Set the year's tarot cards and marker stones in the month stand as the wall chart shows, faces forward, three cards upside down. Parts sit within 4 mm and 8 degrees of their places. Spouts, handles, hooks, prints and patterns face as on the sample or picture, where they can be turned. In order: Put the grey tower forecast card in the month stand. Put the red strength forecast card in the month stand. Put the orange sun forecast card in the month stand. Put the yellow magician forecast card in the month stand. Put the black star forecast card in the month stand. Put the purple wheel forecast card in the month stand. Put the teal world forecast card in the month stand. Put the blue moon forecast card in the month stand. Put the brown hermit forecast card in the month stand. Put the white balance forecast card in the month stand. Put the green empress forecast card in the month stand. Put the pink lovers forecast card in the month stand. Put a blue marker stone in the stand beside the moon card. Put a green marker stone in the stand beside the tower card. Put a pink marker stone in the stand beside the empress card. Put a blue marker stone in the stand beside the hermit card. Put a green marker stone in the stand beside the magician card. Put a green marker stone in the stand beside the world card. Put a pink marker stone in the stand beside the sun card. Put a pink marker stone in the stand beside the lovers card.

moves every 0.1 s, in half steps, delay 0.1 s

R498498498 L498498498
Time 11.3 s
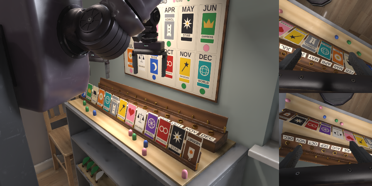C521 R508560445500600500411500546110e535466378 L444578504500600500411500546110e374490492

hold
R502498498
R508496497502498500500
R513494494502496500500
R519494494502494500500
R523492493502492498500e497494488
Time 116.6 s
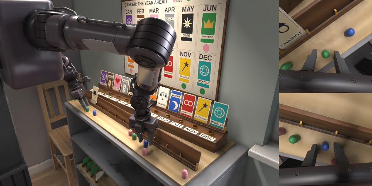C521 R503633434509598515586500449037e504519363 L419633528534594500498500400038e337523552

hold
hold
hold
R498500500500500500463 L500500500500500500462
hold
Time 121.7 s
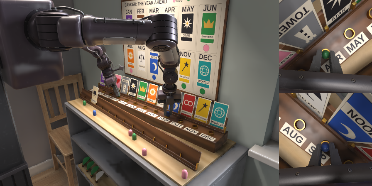C521 R532622478500598518600500499017e513517402 L465621548534594500498500400017e375520554

hold
hold
R498498500500502500521 L498500500500500500521
hold
hold
hold
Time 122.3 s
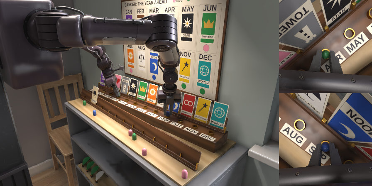C521 R532622478500598518600501498017e513517402 L465621548534594500498500400018e375520554

L498498498
L498496498
R496488496 L498486498
R496474496 L496474496
R493456489500498498500 L489458491
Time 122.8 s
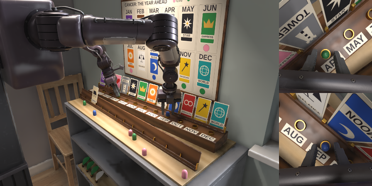C521 R532620478500598518600501498038e513516402 L465620548534594500498500400038e375519554

R485448475498498498500 L482448482
R468466445494500501500 L466466468
R451494417492500501500 L451494453
R443508404492500501500 L446506446
R445508403492500501500 L448506445
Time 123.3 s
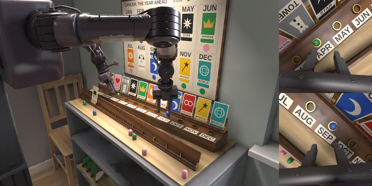C521 R525613464500599514600500499038e512512390 L457613540534594500498500400038e368516555

R445508405490500501500 L448508447
R445510407490500501500 L448510449
R445510407492500499500e477498438 L448508449e476502503
R443508404492500499500 L446508448e478502500
R443508406492500501500 L444508446e476506501
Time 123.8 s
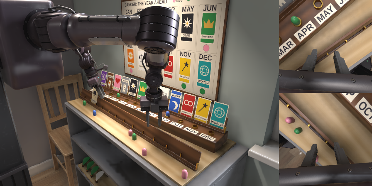C521 R510616438501600506600500499038e507513370 L443615525534594500498500400038e359517556

R448516411490500501500 L446514446e482512498
R463534436 L457534456
R478550462496500500500 L473552475498500500500
R490546485 L487548489
R498530498e505512509 L496532498
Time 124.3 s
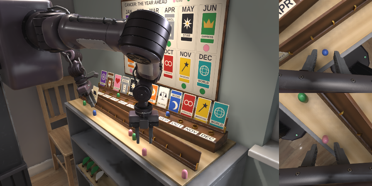C521 R500625420500600500600500498038e500515357 L433623514534594499498500400038e355522555

R498514500e505506509 L498516500
Re503500508
hold
L496498498
hold
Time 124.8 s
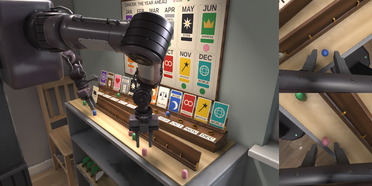C521 R500627420500600500600500499038e501516358 L432627514534594499498500400038e355524555

hold
R500498502
R500498502
R498498502
hold
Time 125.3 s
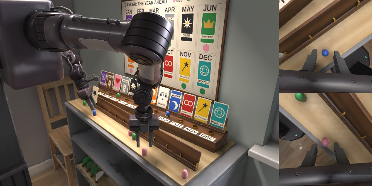C521 R501627421500600500600500499038e501516359 L433627514534594499498500400038e355524555

hold
hold
R498506498 L498506500
R498516498 L496514498
R498524498e506512513 L496524498
R498528500e507514511 L496530498
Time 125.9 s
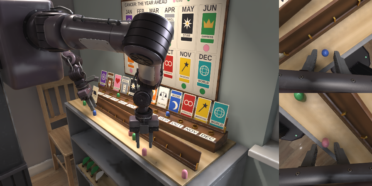C521 R501629421500600500600500498038e501517359 L432628514534594499498500400038e356525555

R496524500e506514513 L496526498
R498516500 L496518500
L498508500
R498502498
hold
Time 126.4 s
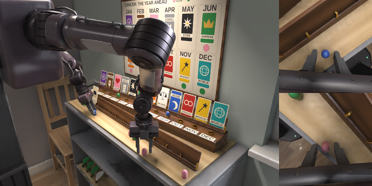C521 R500635421500600500600500499038e502519361 L432634514534594499498500400038e357528554

hold
R498498500500500500462 L498498500500500500462
hold
hold
hold
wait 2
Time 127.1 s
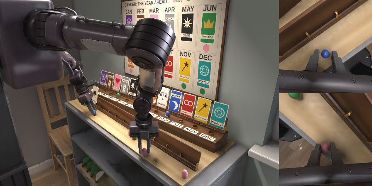C521 R500635421500600500600500498018e502519361 L432634514534594499498500400022e357528554

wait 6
R496498498
hold
R498498498
hold
hold
R498492500 L498486498
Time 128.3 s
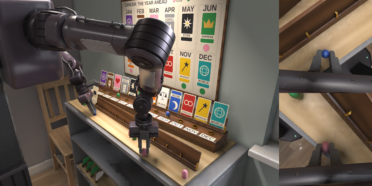C521 R500635421500600500600500498017e502519361 L432634514534594499498500400017e357528554

R498482500 L498468498
R498470498 L498444500
R496460498 L498426500
R498454498 L498414500
R498450498 L496410500e488456503
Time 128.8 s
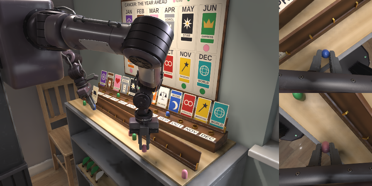C521 R500629421500600501600500499017e500518358 L432623514534594499498500400017e354523555

R498446502 L498410500e492456501
R497446506 L499412506e488458499
R494448535502500500500 L500430532500500496500e464468498
R491456567504500500500 L502452558499498494500
R490476592504500500500 L503476566499500492500
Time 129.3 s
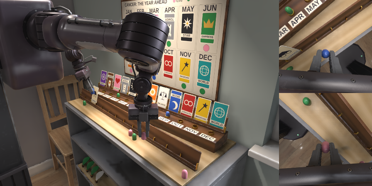C521 R500615424500600502600500498017e499516356 L432600517535594499498500400017e347512555

R489492604506500499500e551494593 L503494564501500492500
R490500608508500499500 L505500562501500494500
R489500604508500499500 L505500560499500494500
R489502600508500501500 L502500556499500492500
R489500602508500501500 L502498556501500492500
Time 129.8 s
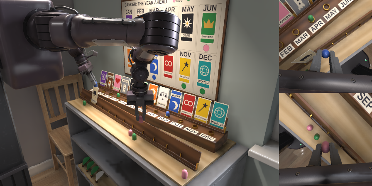C521 R498612451500600507600500498017e510515379 L434597535541591499498500400017e336512552

R489498602508500499500 L502498556501500494500
R489498604508500499500 L502500558499500494500
R491500604508500499500e500502593 L503500560499500494500
R491500604508500499500 L505500560501500494500
R491498602508500499500 L504498558501500494500
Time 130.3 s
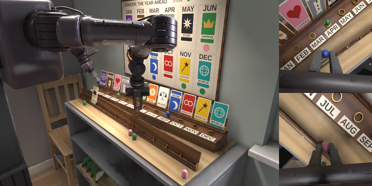C521 R495613480500599513600500498017e513517404 L435597551546589499498499400017e331513550

R489500600508500499500 L504498556501500492500
R491500602508500499500 L504498556501500492500
R491500600508500499500 L504500556499500494500
R492506589508500499500 L504510558499500494500
R494516573506500499500 L506520554501500494500
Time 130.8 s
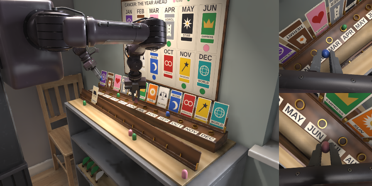C521 R492613509500598520600500498017e508520427 L436597568552585498498500400017e331513550

R497520543504500500500 L504532534e525504509
R498518514 L501542510e525508509
R502510498 L500544498e523510508
R501502494502500500500 L497544494
R499500494 L500542496
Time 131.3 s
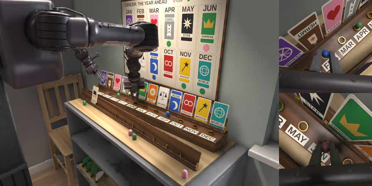C521 R491618520501598522600500498017e503523436 L437607576554584499498500400017e335515552

L500540496
R500500498 L498530498
L500520498500500498500
hold
hold
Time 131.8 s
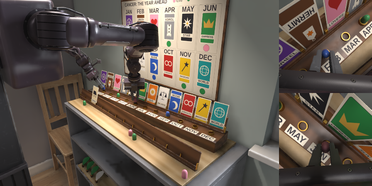C521 R491618520501597523600500498017e503523436 L437617576555584499498500400017e339519553

hold
hold
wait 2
R500500496 L500498496
R501498494
R501498494
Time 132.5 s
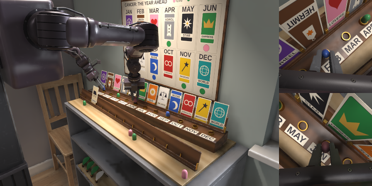C521 R491618520501597523600500498017e503523436 L437617576555584499498500400017e339519553

hold
hold
R500502496 L500500496
R500506498 L500504496
R500508498 L500506496
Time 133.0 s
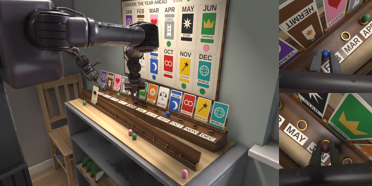C521 R492619520501597523600500498017e503523435 L437618576555584499498500400017e339519553

R500506496 L500506498
R499504494 L498506496
R499504492 L496504496500500502500
R499502492496500500500 L496502496500500504500
R499502494492500501500 L498500496501500508500
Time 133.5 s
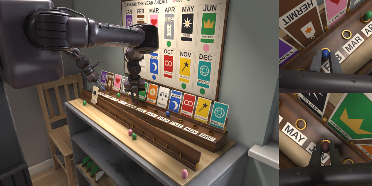C521 R492621519501597522600500498017e503524435 L437620576554584499498500400017e339519553

R500504496480500500500 L500502496500500520500
R500506498472500501500 L502504498501500528500
R500506498474500501500 L502506498501500526500
R500504498482500500500 L504504498500500520500
R498500498490500499500
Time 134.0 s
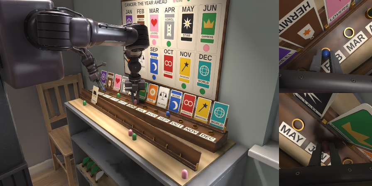C521 R492622520500600503600500498017e495524447 L437621576537593498498499400017e349518555

hold
hold
hold
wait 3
L501498494
hold
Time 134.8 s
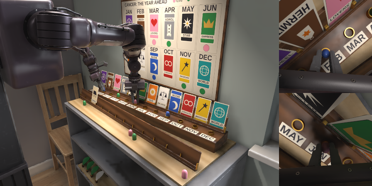C521 R492622520500600500600500498017e492524451 L437621576535594499498499400017e351518555

hold
R500498496500500500521 L500500496500500502521
hold
R500498496502502500500
hold
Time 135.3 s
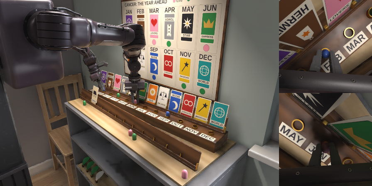C521 R492622520500600500600500498017e491524451 L437621576534594499498500400017e352518555

R500498496500500500500
R500496496 L500496498
R500486496 L500484498
R500472496 L500470498
R499448494 L500448496
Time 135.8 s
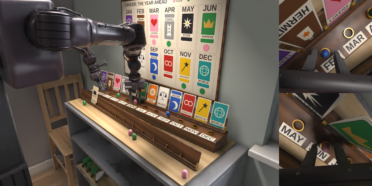C521 R492621520500600500600500498038e492524451 L438620576534594499498499400038e352517555

R503432490e509452493 L495432494500498500500
R508436467504500500500e531446468 L482434482500490500500
R515448438508498501500 L466448470500482500500
R523468417510500501500 L464468466500482502500
R530484406512500501500 L470484469500484502500e475490493
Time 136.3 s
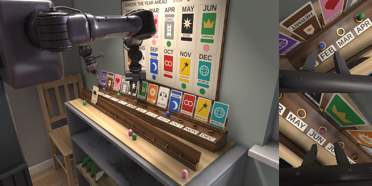C521 R494606512500600504600500499038e501513441 L433605572534594502507499400038e342512554

R530494404512500501500 L475492475500486502500
R530494406512500501500 L475494477500486500500
R528492406512500501500 L473494475500486500500
R528490404512500499500 L469492475500486500500
R526492405512500499500 L471492475500486500500
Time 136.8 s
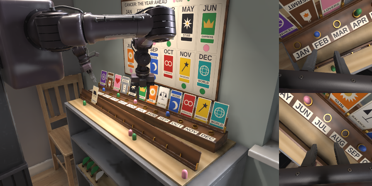C521 R503603486500599516600500498038e513511408 L426603565533594507521500402038e334512551

R528492404512500501500 L471492473500486500500
R529492402512500501500 L473492473500486500500
R530492404512500501500 L473492475500486500500
R530492406512500501500 L471494477500484500500
R528492408512500501500 L471494475500484500500
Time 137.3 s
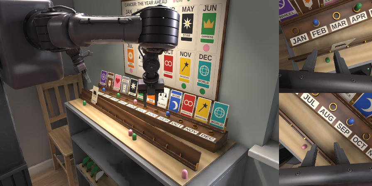C521 R511601460500596528600500498038e508512373 L418601558532594511534500406038e326512548

R520494425510500499500 L464496470500482500500
R514496446506500499500 L458506466502480500500
R507496471 L469532475502484498500
L483558488500492498500
R500500502 L492572497
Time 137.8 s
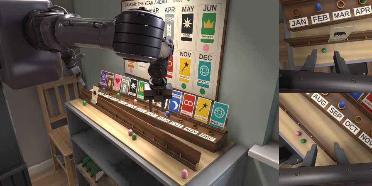C521 R515600445501594534600500498038e497514353 L410605551530594517548500412038e318514543

L498572500
L500568498500500500500
L498562496
L496544496e525508511
L496528498e519504508
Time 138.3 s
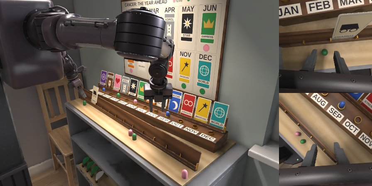C521 R515600446500594534600500498038e497514353 L409624551530594516549500413038e324518546

L500512500e515500506
Le506500503
hold
hold
hold
hold
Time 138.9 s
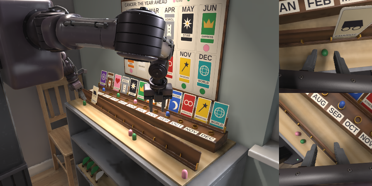C521 R515600445500594534600500498038e497514353 L409627551530594516548500413038e326518547

L496498500
hold
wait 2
L498506500
L498516500
L500526500
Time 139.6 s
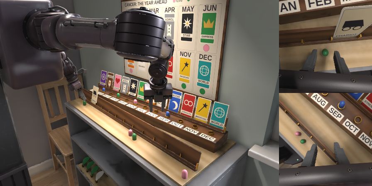C521 R515600445500594534600500498038e497514353 L409627551530594516548500413038e326518547

L500530498e517516506
L498526498e508516503
L498516498
L498506498
hold
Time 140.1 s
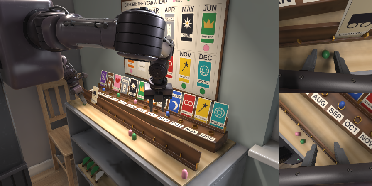C521 R515600446500594534600500498038e497514353 L409634551530594516549500413038e328521548

hold
L498498498500500500462
hold
hold
hold
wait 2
